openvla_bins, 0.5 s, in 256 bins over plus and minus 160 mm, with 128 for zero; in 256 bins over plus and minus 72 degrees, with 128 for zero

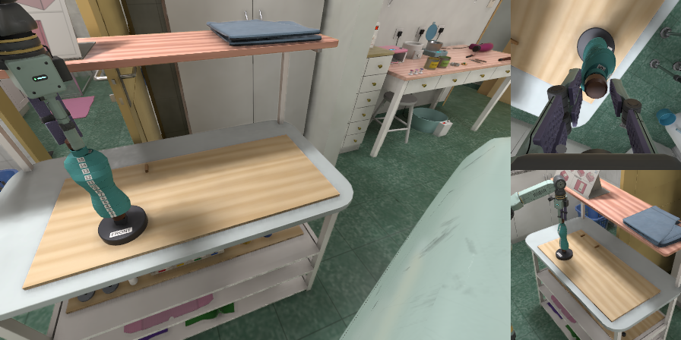R -363 -67 449, 0 76 64, 77 41 -48, 34. Base. Head -43 40. Camera 543, 0 -76 -64

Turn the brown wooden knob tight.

129 128 128 128 111 114 45 128 128 128 128 128
